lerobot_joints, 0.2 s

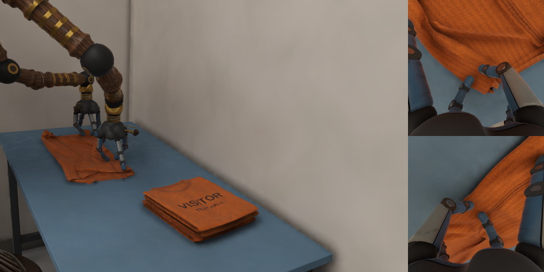R joints 46 54 -118 84 55 -59 -115, 589 -167 827, 2 9 -100, -99 17 0, 21, tips 0 -20 179, 144 0 160, 0 20 179, -146 0 157. L joints -42 23 58 73 -15 -88 -23, 650 189 838, -2 -9 -100, -99 17 1, 22, tips 0 21 179, 146 0 157, 0 -20 179, -146 0 157. Torso joints 614. Base. Camera -290 -1683 1489, 66 69 -30, 74 -67 7
{"right_j1.pos": 46.2, "right_j2.pos": 54.3, "right_j3.pos": -117.9, "right_j4.pos": 84.0, "right_j5.pos": 55.1, "right_j6.pos": -59.2, "right_j7.pos": -115.2, "right_grip.pos": 11, "right_thumb_x.pos": 0.0, "right_thumb_y.pos": -20.4, "right_thumb_z.pos": 178.7, "right_index_x.pos": 143.6, "right_index_y.pos": 0.0, "right_index_z.pos": 159.8, "right_middle_x.pos": 0.1, "right_middle_y.pos": 20.2, "right_middle_z.pos": 178.6, "right_ring_x.pos": -146.2, "right_ring_y.pos": 0.0, "right_ring_z.pos": 157.4, "left_j1.pos": -41.8, "left_j2.pos": 23.2, "left_j3.pos": 58.3, "left_j4.pos": 73.2, "left_j5.pos": -15.0, "left_j6.pos": -88.3, "left_j7.pos": -23.0, "left_grip.pos": 11, "left_thumb_x.pos": 0.0, "left_thumb_y.pos": 21.2, "left_thumb_z.pos": 179.3, "left_index_x.pos": 145.9, "left_index_y.pos": 0.0, "left_index_z.pos": 157.4, "left_middle_x.pos": 0.1, "left_middle_y.pos": -20.3, "left_middle_z.pos": 178.8, "left_ring_x.pos": -145.6, "left_ring_y.pos": 0.0, "left_ring_z.pos": 157.3, "t1.pos": 614.1, "forward.pos": 0.0, "left.pos": 0.0, "turn_left.pos": 0.0}

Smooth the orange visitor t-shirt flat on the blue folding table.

{"right_j1.pos": 46.1, "right_j2.pos": 54.2, "right_j3.pos": -117.9, "right_j4.pos": 83.7, "right_j5.pos": 54.9, "right_j6.pos": -59.0, "right_j7.pos": -115.3, "right_grip.pos": 11, "right_thumb_x.pos": 0.0, "right_thumb_y.pos": -20.1, "right_thumb_z.pos": 178.3, "right_index_x.pos": 146.5, "right_index_y.pos": 0.0, "right_index_z.pos": 156.9, "right_middle_x.pos": 0.1, "right_middle_y.pos": 20.6, "right_middle_z.pos": 178.8, "right_ring_x.pos": -145.9, "right_ring_y.pos": 0.0, "right_ring_z.pos": 157.4, "left_j1.pos": -41.7, "left_j2.pos": 23.2, "left_j3.pos": 58.2, "left_j4.pos": 72.7, "left_j5.pos": -14.9, "left_j6.pos": -87.6, "left_j7.pos": -23.0, "left_grip.pos": 12, "left_thumb_x.pos": 0.0, "left_thumb_y.pos": 21.2, "left_thumb_z.pos": 179.3, "left_index_x.pos": 145.9, "left_index_y.pos": 0.0, "left_index_z.pos": 157.5, "left_middle_x.pos": 0.1, "left_middle_y.pos": -21.1, "left_middle_z.pos": 178.8, "left_ring_x.pos": -145.7, "left_ring_y.pos": 0.0, "left_ring_z.pos": 157.2, "t1.pos": 614.1, "forward.pos": 0.0, "left.pos": -0.1, "turn_left.pos": 0.0}
